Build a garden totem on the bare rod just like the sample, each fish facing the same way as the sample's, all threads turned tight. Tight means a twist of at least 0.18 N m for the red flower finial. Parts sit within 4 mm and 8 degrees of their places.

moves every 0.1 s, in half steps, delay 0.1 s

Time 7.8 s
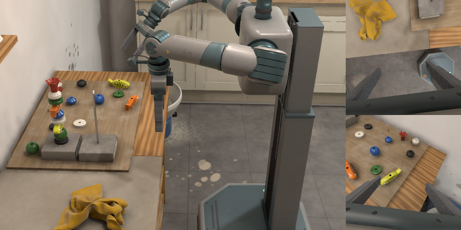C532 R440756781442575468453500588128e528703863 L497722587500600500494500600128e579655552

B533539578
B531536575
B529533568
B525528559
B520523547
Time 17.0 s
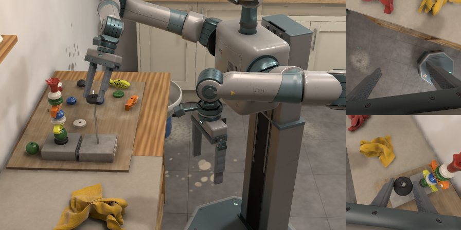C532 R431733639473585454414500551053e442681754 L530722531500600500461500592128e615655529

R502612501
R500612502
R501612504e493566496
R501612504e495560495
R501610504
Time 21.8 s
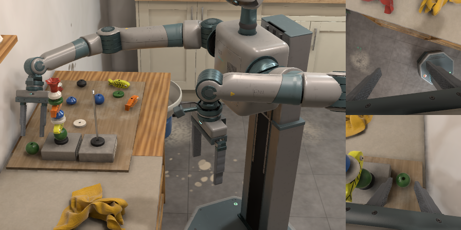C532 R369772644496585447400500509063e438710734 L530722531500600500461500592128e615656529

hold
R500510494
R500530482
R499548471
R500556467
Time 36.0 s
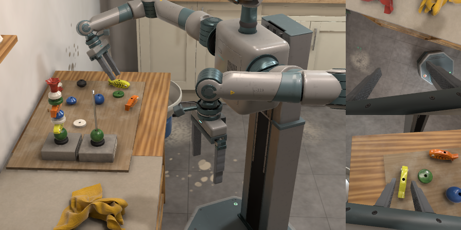C532 R437778775550585483468500405043e480702818 L529722532500600500461500592128e615655528

R529542491
R519528493
R512514497
R506506499
hold
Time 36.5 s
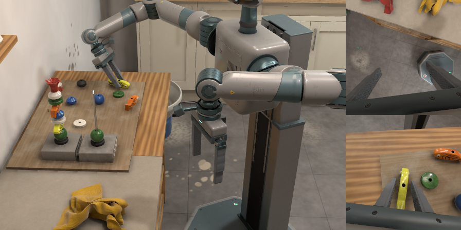C532 R441785774550585483468500405043e482704819 L529722532500600500461500592128e615655528

hold
R502498500500500500460
R502498500500500500460
R502498500500500500460
hold
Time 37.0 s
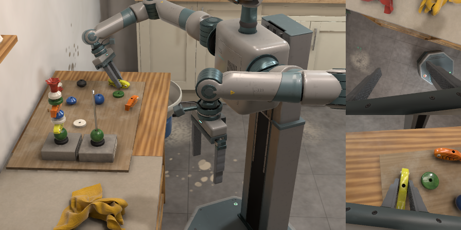C532 R442786773550585483468500405020e482704819 L529722532500600500461500592128e615655528

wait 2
R501464498
R502428491500502500500
R501398469500508500500
R501392444500516500500
R499400414500524498500
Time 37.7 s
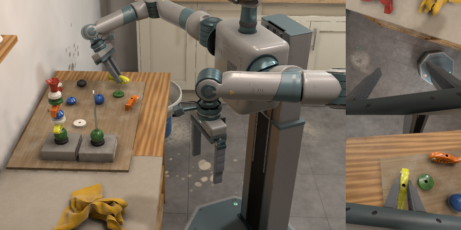C532 R441775771549585482466500406020e483702821 L529722532500600500461500592128e615655528

R496412394500528498500e477478483 Le494498501
R495422382500530498500
R494426378500532500500
R494426378500532500500
R497426379498534500500
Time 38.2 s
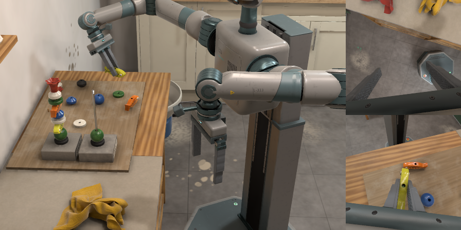C532 R440759751546585474450500414020e479698818 L529722532500600500461500592128e615655529

R495426380498532499500
R495428380498532499500e462472464
R495428380498532499500e459466459
R494428378498532500500
R495426380498534500500
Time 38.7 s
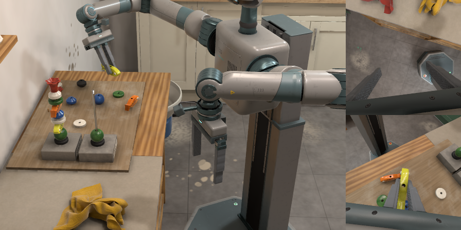C532 R438743723538585463429500429020e471692809 L529722532500600500461500592128e615655529

R495426380500534500500
R493426380500534500500
R493428380500532500500e459454442
R493428380498532500500e460450438
R493426382498532500500e463446435
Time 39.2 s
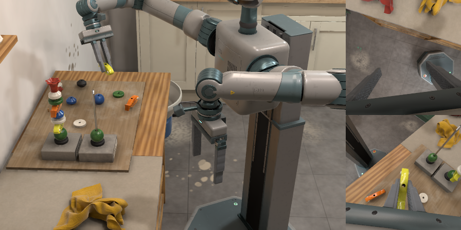C532 R437730700529585456416500446020e463685801 L529722532500600500461500592128e615655529

R493426382498532500500e464446431
R493428382498532500500e465446424
R493428382498532500500e468442419
R493428382498532500500e473436416
R493426382498532500500
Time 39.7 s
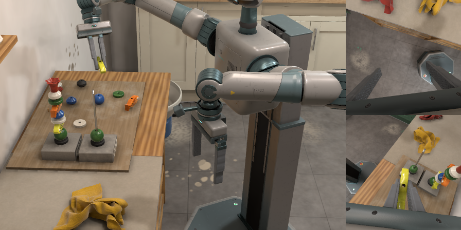C532 R435714673516585450405500469020e455671782 L529722531500600500461500592128e615655529

R493428382498534500500
R493438380500534500500 L502498501
R492454378498532500500e487440396
R493480390498528500500
R494502411499522502500
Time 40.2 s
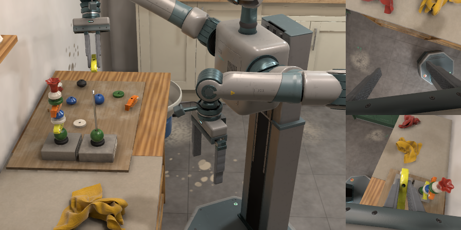C532 R433701647505585447400501492020e452658762 L530722531500600500461500592128e615655529

R497510445
R498506476498506500500
hold
hold
R503498505
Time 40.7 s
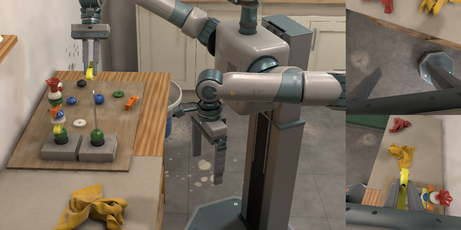C532 R432702638500585447400500500020e451656756 L529722531500600500461500592128e615655529

hold
R503512503
R501536504
R501558506
R503566505e488526503
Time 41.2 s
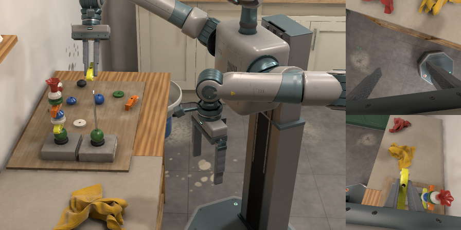C532 R432704638500585447400500500020e450657757 L530722531500600500461500592128e615655529

R503558505
R503542505
R503526503
R501518504
R503514503
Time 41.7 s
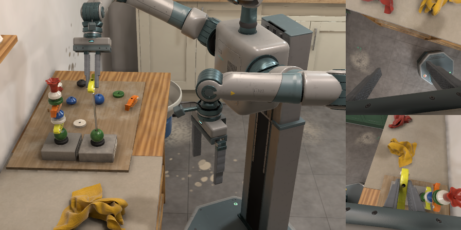C532 R432716638500585447400500500020e449662758 L529722531500600500461500592128e615655529

hold
hold
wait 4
R501498506
hold
hold
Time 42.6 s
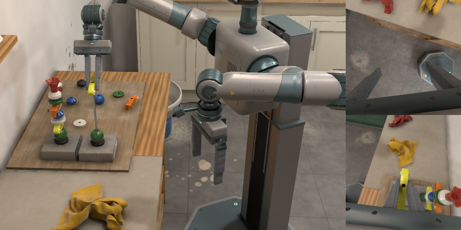C532 R433718638500585447400500500020e448663758 L529722531500600500461500592128e615655529

hold
R501526506
R501558506
R501586506e487534497
R501602506
R501624504
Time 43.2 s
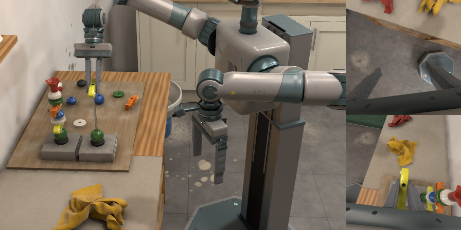C532 R433725639499584446400499500020e447667759 L530722531500600500461500592128e615655529

R501608504
R503598505e485544491
R503594505
R503594503
R503590503
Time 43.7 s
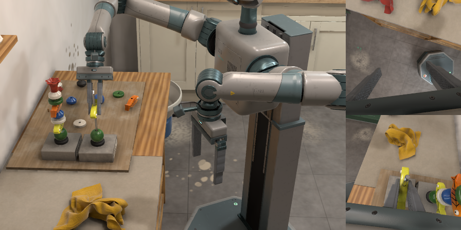C532 R432746638500584446400500500020e444675758 L530722531500600500461500592128e615655529

R501570504
R503548503
hold
R503508503
hold
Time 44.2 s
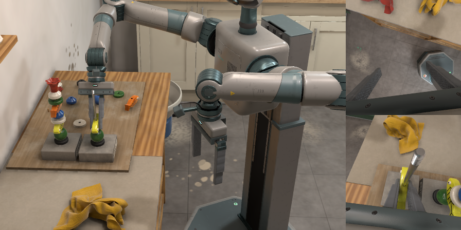C532 R433760638500584446400500500020e442682757 L529722531500600500461500592128e615655529

hold
hold
hold
R501498504500500500522
hold
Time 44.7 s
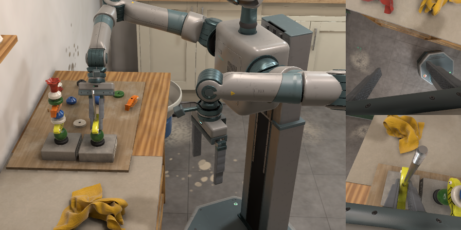C532 R433760638500585447400500500034e442682757 L529722531500600500461500592128e615655529

hold
hold
R502482508e503488503
R500454518e510470514
R501436545e518466541
